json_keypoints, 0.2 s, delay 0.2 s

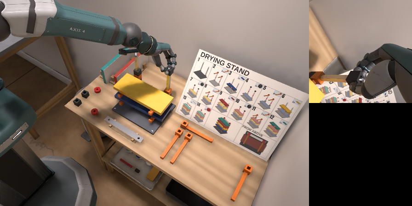R 431 609 240, 46 1 -89, -2 100 0, 19, tips 15 31 124, 24 65 125, 7 65 124. Base. Camera 756 36 874, -34 51 -79, 82 57 1
{"arm": {"points": [375.5, 608.2, 346.6, 431.2, 589.7, 240.1, 430.6, 628.7, 240.2], "thumb": [15.0, 30.7, 123.8], "index": [23.8, 64.8, 124.9], "middle": [6.7, 64.6, 124.3]}, "base": [0.0, 0.0, 0.000]}

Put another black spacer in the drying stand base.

{"arm": {"points": [375.2, 607.9, 291.3, 430.8, 597.1, 184.7, 430.3, 621.1, 184.8], "thumb": [17.2, 56.1, 113.9], "index": [22.0, 52.0, 121.0], "middle": [5.7, 50.6, 118.3]}}
